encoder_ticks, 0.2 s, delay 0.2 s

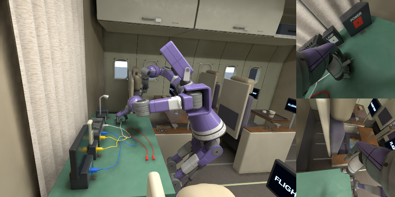R joints 157 66 -116 124 -85 104 -13, 423 -297 193, 28 25 -93, -32 -89 -34, 13, tips 15 27 124, 15 67 125, 6 44 74, -10 40 66. L joints 108 11 -97 89 42 -85 99, 558 -42 1, 0 0 -100, -97 -24 0, 9, tips 18 -30 106, 18 -64 108, 6 -44 74, -10 -40 66. Torso joints 400. Base. Camera 335 1083 569, 1 -96 -29, -100 -3 6
3838,2795,729,3454,1081,3237,1902,13,15,27,124,15,67,125,6,44,74,-10,40,66,3272,2169,940,3063,2529,1082,3171,9,18,-30,106,18,-64,108,6,-44,74,-10,-40,66,400,0,0,2048

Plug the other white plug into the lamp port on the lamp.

3838,2795,729,3454,1081,3237,1902,13,15,27,124,15,67,125,6,44,75,-10,41,66,3266,2169,938,3060,2522,1086,3174,2,18,-34,106,18,-56,108,6,-44,75,-10,-40,67,400,0,0,2048
